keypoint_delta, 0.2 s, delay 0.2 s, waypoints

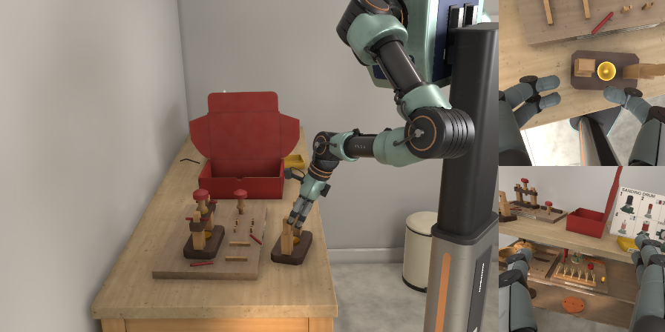R 489 589 1698, -100 7 -7, -8 -24 97, 126, tips 0 -75 146, 12 74 147, -12 74 147. L 99 596 1180, -36 92 16, 32 -4 95, 49, tips 0 34 131, 12 -33 132, -12 -33 132. Base. Camera 727, -2 35 94, 100 5 0

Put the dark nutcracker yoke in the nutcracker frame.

R500500500500500500500500500 L435448532523509495497499497t500501500i500500500m500499499 B500499500
